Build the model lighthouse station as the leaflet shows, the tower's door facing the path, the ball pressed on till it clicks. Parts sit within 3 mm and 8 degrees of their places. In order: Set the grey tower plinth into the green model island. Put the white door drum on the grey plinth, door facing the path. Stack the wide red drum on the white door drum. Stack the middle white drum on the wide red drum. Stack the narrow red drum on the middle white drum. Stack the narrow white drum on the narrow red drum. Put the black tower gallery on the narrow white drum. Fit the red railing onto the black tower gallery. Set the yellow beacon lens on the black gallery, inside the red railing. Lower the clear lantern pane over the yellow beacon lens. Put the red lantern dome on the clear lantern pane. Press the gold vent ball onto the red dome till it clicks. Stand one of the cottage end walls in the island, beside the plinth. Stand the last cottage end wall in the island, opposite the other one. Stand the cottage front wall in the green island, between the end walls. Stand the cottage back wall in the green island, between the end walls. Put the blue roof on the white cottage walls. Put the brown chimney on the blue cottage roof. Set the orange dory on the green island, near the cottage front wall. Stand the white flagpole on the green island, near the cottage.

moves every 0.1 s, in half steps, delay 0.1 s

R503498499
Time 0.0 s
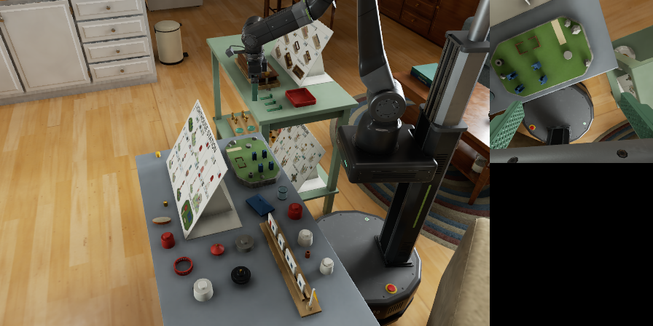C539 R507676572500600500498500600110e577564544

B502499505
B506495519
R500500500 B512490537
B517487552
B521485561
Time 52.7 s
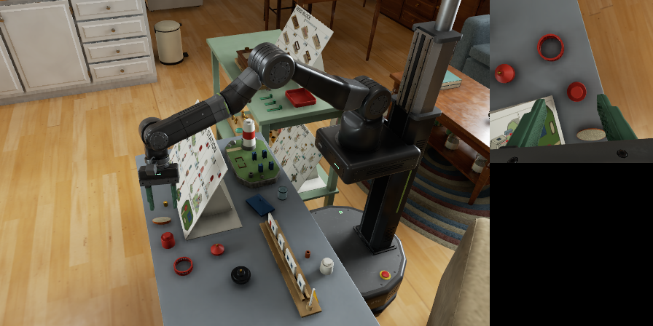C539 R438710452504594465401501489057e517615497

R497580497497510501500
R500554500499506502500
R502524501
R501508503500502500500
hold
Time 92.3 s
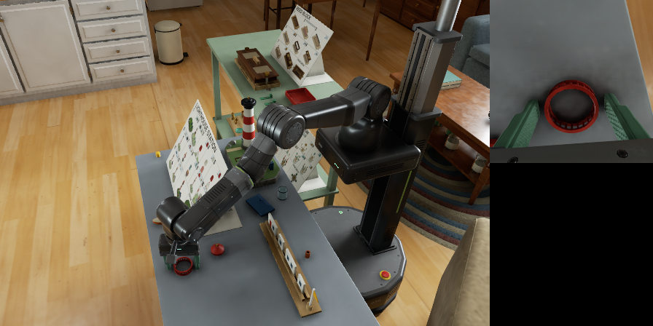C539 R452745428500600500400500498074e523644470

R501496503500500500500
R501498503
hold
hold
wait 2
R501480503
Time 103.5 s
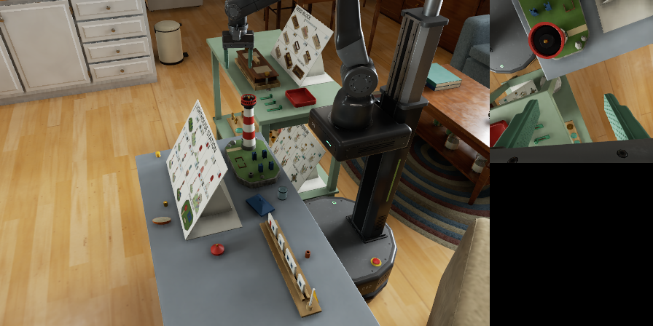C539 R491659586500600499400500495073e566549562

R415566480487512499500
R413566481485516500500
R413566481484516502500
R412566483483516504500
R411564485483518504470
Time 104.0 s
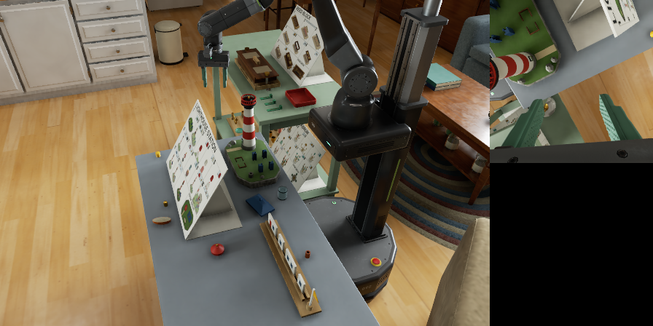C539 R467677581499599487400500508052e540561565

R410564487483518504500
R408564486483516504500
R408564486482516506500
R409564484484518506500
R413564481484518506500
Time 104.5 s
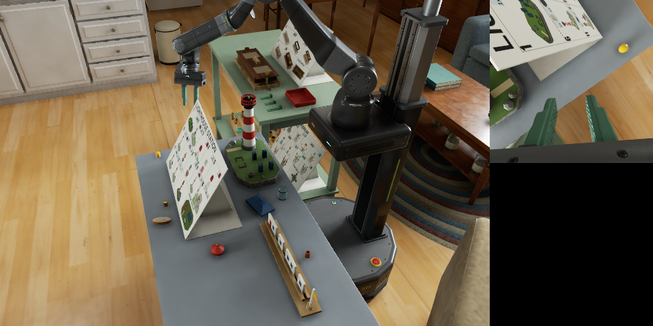C539 R443695578494596472403500523033e518579569

R413566475484516506500
R417568470484516506500
R421570465484518508500
R425572460484518508500
R431574458484516508500
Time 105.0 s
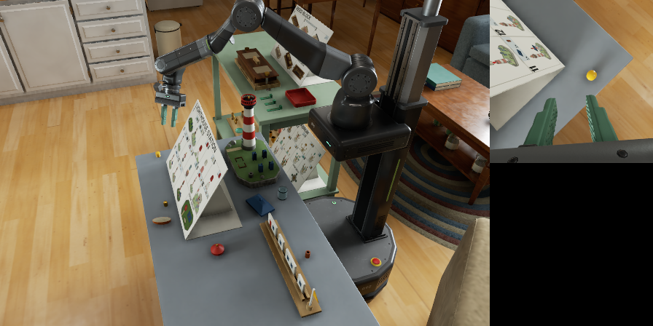C539 R420714570484590460408500538033e502602571

R441570460486514507500
R458556472491512507500
R476540484493508506500
R490520492
hold
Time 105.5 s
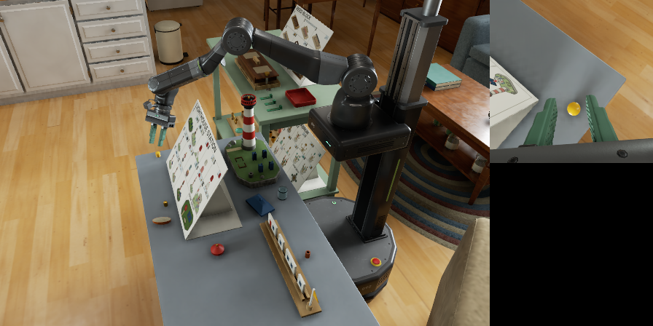C539 R408731563476585454412501547033e494621569

hold
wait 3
R504498502
hold
R503496499
hold
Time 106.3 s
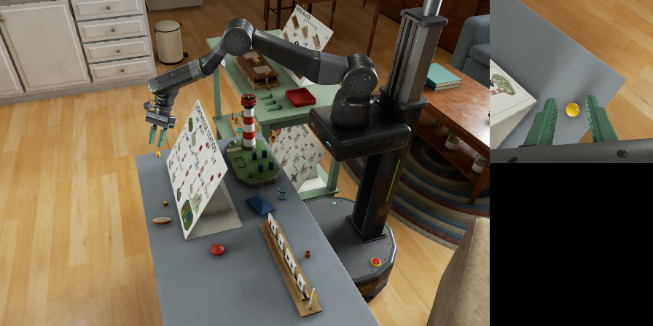C539 R408731563476585454412500547033e493622570

hold
R502510501
R504524502
R504538502
R502542501
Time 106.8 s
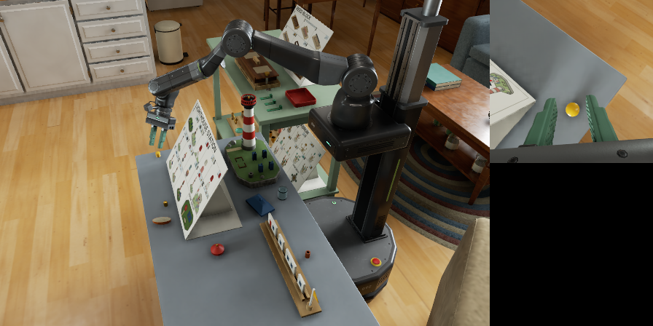C539 R408733563476585454412500547033e493624570

R502538501
R502526501
R504514500
hold
hold
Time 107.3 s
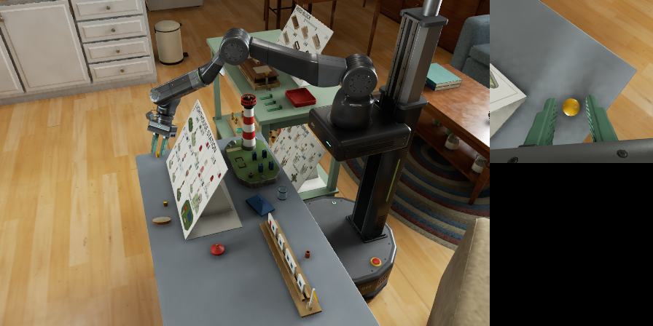C539 R408742564476585454412500547033e491631570

hold
R501496498499502502481
hold
hold
R502498501
hold
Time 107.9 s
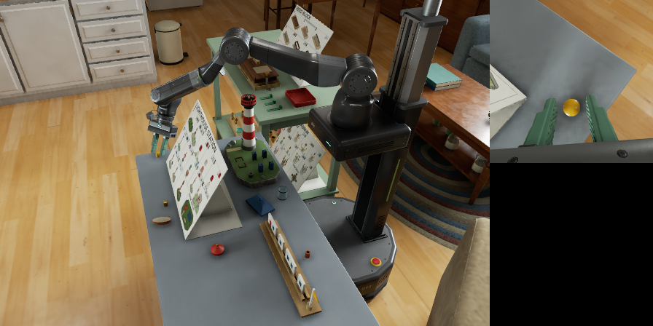C539 R408742563475585454412500548033e491630570

hold
hold
R503498499500500500496
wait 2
R509478499502494501500
R519456501502488501500
R542436509500478500500
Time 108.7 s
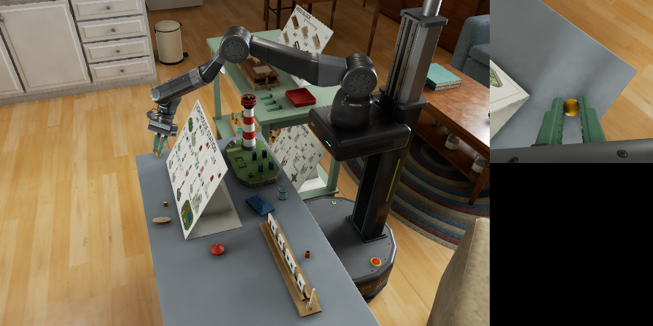C539 R409739564476585454411499545017e492629570

R566428514499470497500
R581424518501466498500
R589424520500464500500
R592424519498464499500
R593424517499464497500
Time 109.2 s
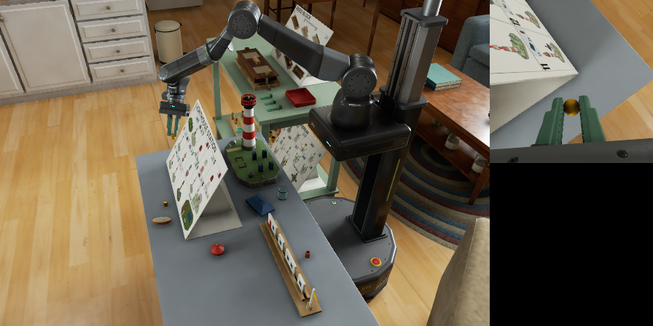C539 R428720568489585449402499519017e499609574

R592424512501462498500
R590422511501462498500
R588418508501464498500
R588418506501464498500
R589418504501462498500
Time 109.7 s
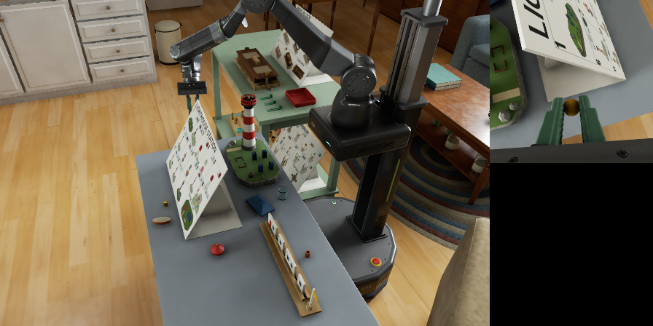C539 R451700572507585448401500487017e511589575

R588418502498462499500
R590420498498464499500
R592424497501464498500
R596428494501462498500
R599430491501462498500
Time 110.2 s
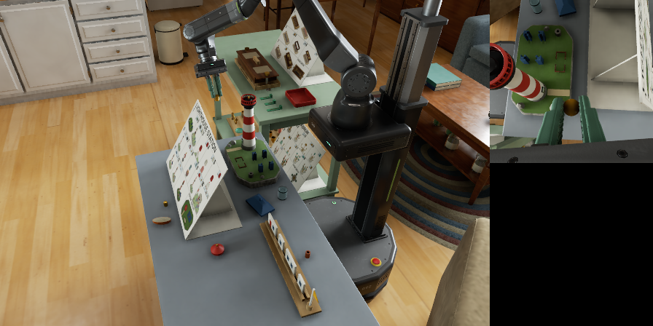C539 R474679572523585453411500455017e526571572

R600438489501464498500
R598450489501466498500
R584478490501470498500
R567504491501476498500
R542526493500482500500
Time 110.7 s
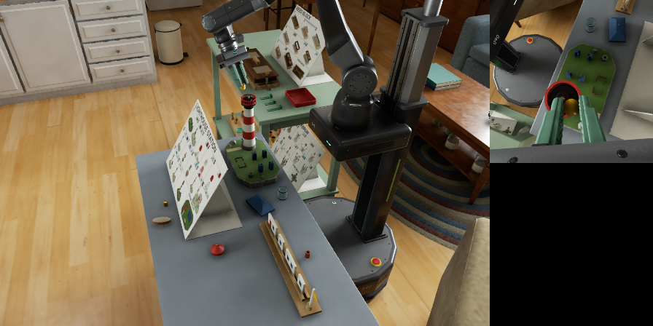C539 R498668570536585463428500431017e544559567

R520534498500488500500
R509524499
R504508500500498500500
hold
R503498499
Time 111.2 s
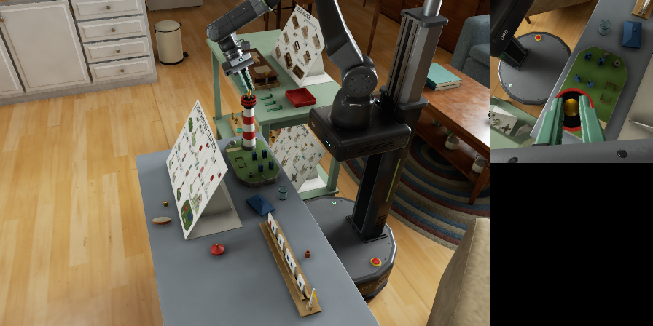C539 R502674569539585465434500425017e543559566

R501500498
R501506498
R502514501498500499500
R502516501
R502512501499500502500
R503510499
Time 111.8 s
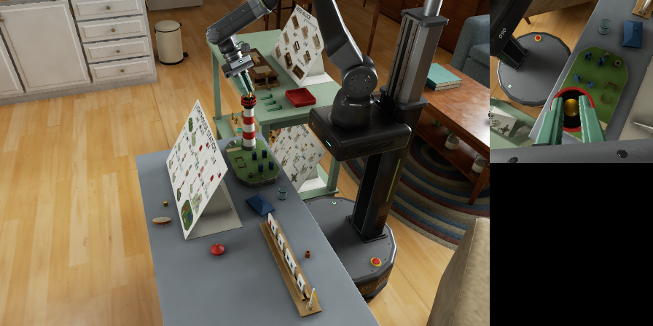C539 R502676569540585465434500425017e541561566

R503508497
R503506499
hold
hold
hold
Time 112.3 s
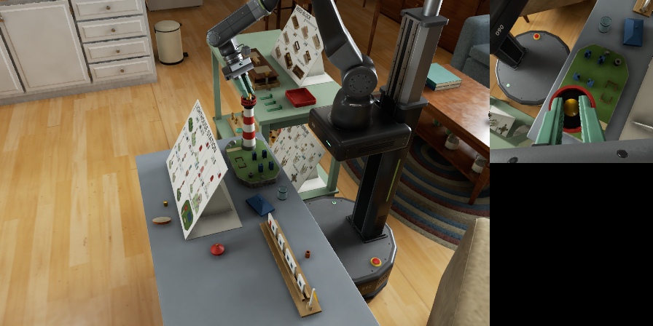C539 R502678569539585465434500425017e540561566

R503498499500500500515
hold
hold
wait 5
R503478499
R503460497
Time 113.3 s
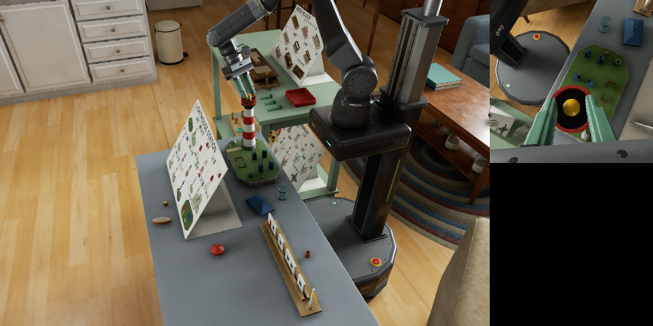C539 R502678569539585465434500425032e540561566

R512452488501494503500
R524458473503488503500
R539480453507484505500
R550506436508480508500
R555530425507476509500
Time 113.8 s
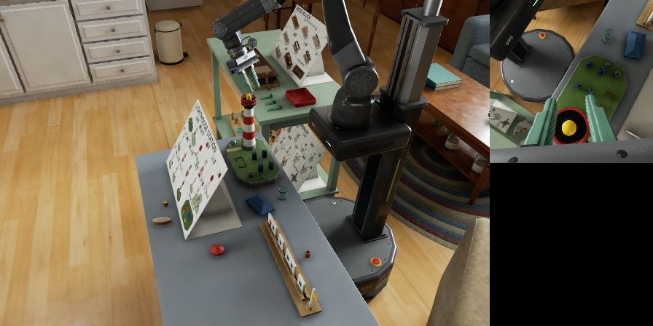C539 R508669562539587471441500419032e550555562

R553546424504474510517
R546560426504474510500
R538568429504476510500
R531574431504476512500
R526578433504474512500
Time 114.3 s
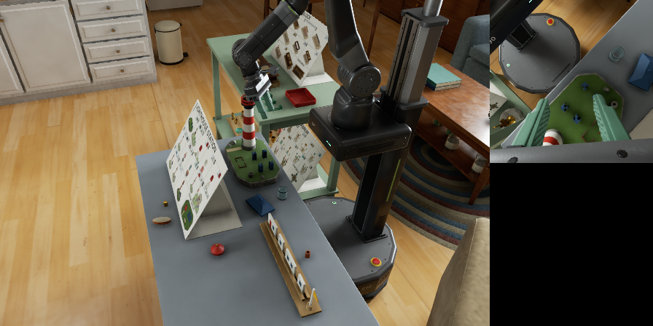C539 R520684542536592485461500408049e553554550

R523580434504474512500
R521580433504476512500
R522578431501476513500
R523576429501474513500
R524574427501474513500
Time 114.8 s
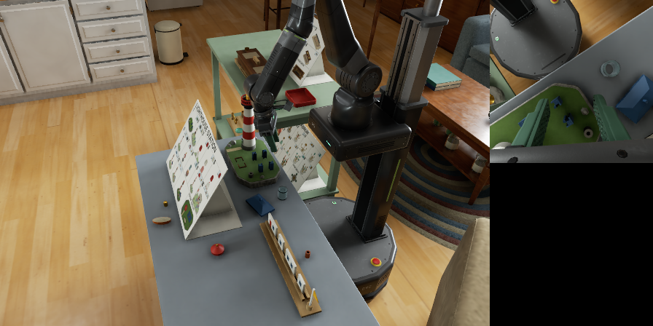C539 R526706524528596496485500401049e545562531

R524572426499476513500
R525568428498482510500
R522566436500488506500
R516554457498494504500
R510540476
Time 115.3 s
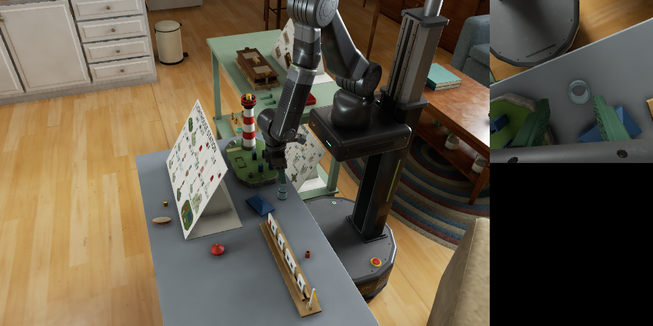C539 R532725505520598501502501400049e542576506

R504520491
R501506498
hold
hold
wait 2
R500500504
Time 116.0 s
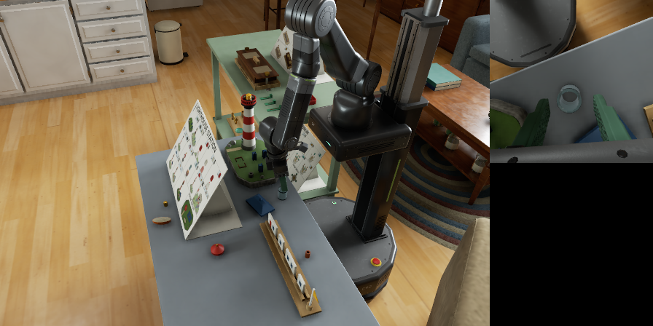C539 R532729503520598500502500400049e541581501

hold
hold
hold
R501520503
R500540504
R500548504
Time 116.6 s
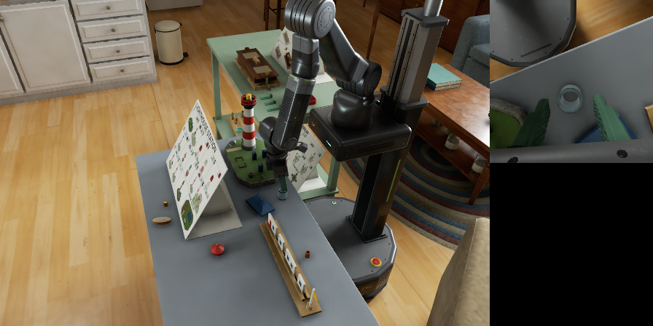C539 R532731503520598500502500400049e539582500

R501544503
R502526501
R502508501501500503500
hold
hold
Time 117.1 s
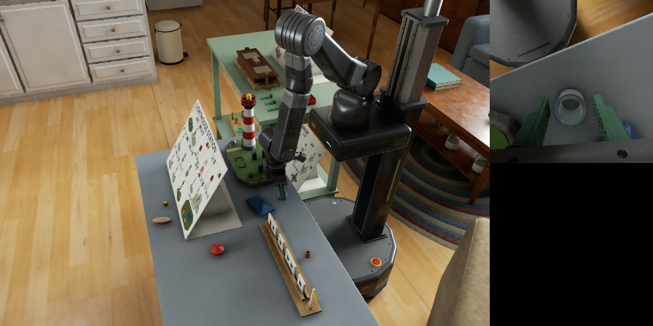C539 R532740504519598501502500400049e535590496

R501498503498500499479
hold
hold
hold
hold
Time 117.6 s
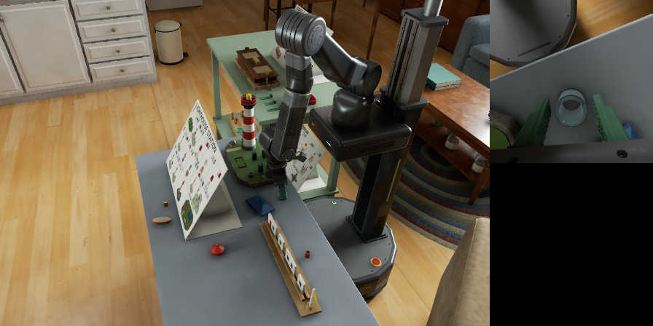C539 R532740504519598500502500400037e535590496

hold
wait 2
R501478503
R500454504
R496426514500502500500
R490408524500506500500
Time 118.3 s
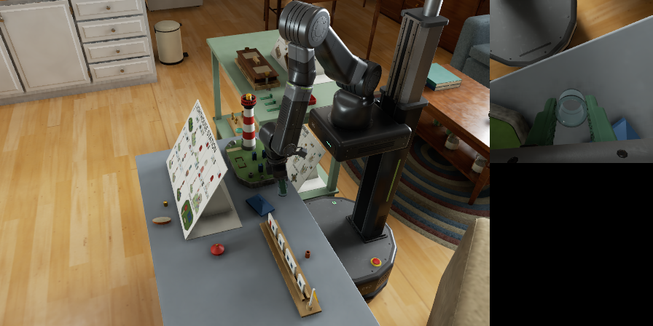C539 R532733504519598500502500400031e537586498

R484404543500510500500
R478408558500514500500
R474416569500516500500
R471420575502516501500
R469420574502514501500
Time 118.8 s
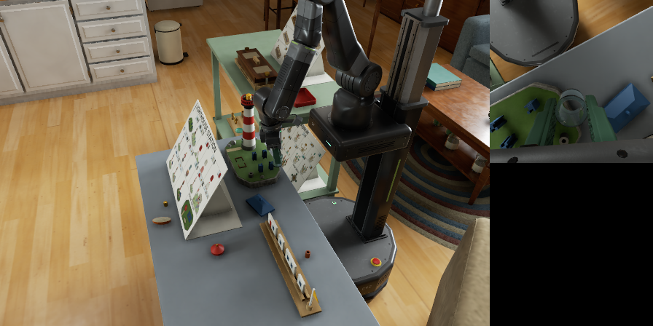C539 R527709518519598497491499400031e546565520

R471418570501514498500
R472414567501516498500
R472412562502516501500
R473410560502514501500
R473410560500514500500
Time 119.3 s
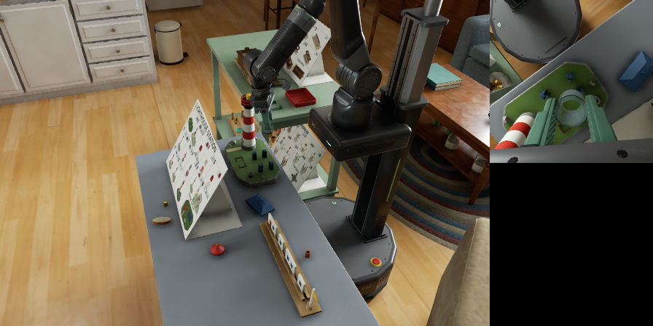C539 R519686536518598495477500403031e559553542

R470412563500516500500
R467418569501516498500
R464430576501514498500
R460448581502514501500
R457478584502514501500
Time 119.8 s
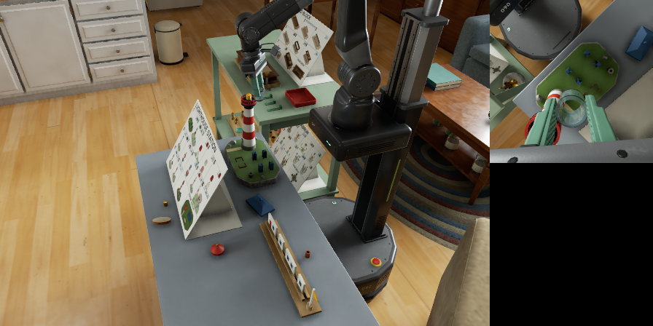C539 R510665555518598492463499407031e570548554

R458506580500512500500
R469526559501510498500
R484532532502506501500
R495522511
hold
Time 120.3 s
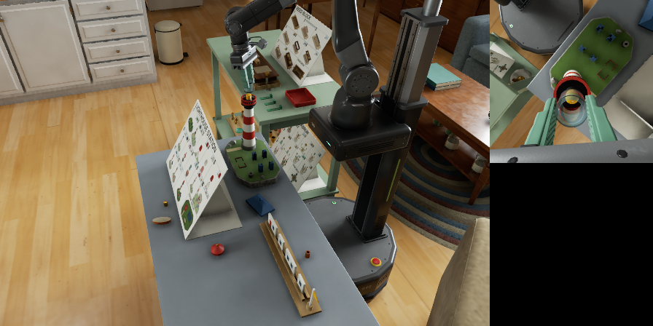C539 R502668570517598491455500411031e561551559

R503500499500500500500
hold
hold
R503510499
R503522497
R503528497
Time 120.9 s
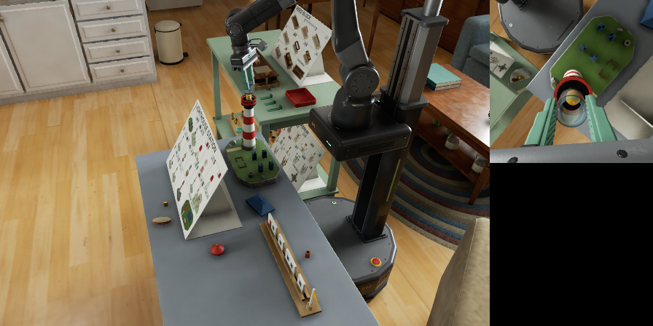C539 R502670570517598491455500411031e560551559

R503528499
R503524499
R503520499
R501516498
R502512501
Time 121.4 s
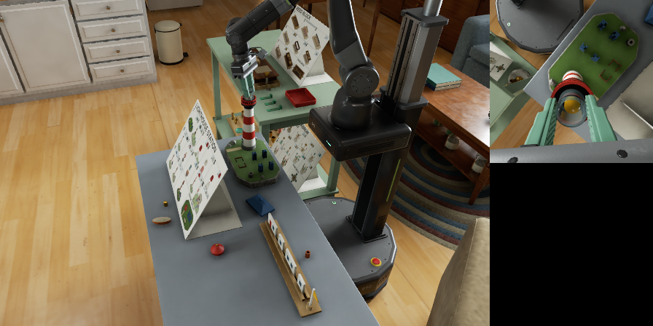C539 R502677570517598491455500411031e555553559

R502508501
hold
hold
R502500501
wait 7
R503500499500500500518
hold
hold
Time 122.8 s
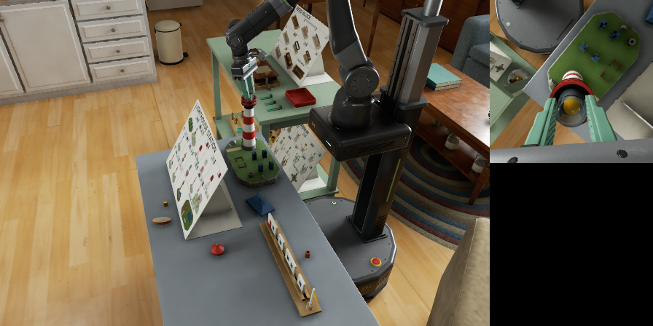C539 R502678570517598491455499411031e554553559

hold
R500498500
hold
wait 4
R503500499
R503500497
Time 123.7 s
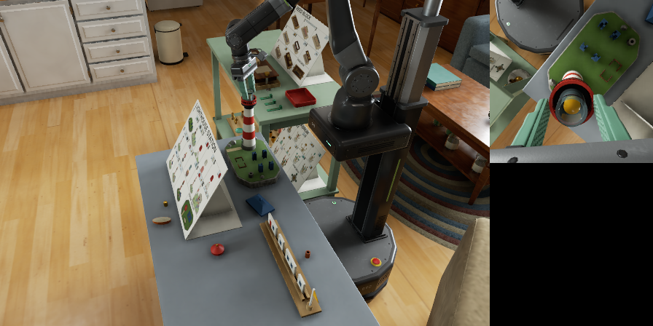C539 R502678570517598491455500411049e554553559

hold
hold
R502496501
R503480499
R502460496
R502434490
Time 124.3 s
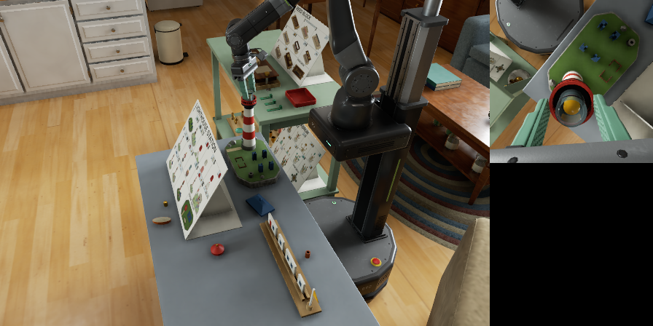C539 R502677570517598491455500411049e555553559

R503418482
R504428465
R501454444
R502488421
R503512404
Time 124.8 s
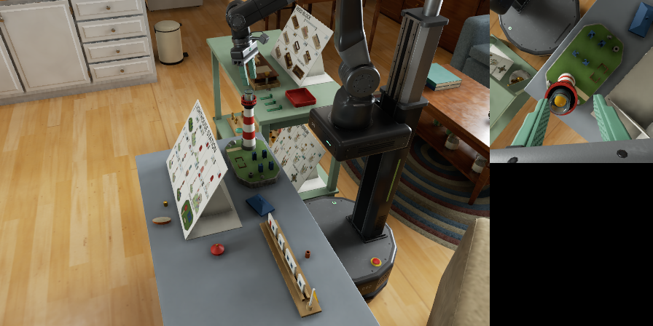C539 R503660562517598491455500411049e567549557

R502528395
R502536395500500500509
R503538398501502503500
R503538398500502504500
R502540397501500507500
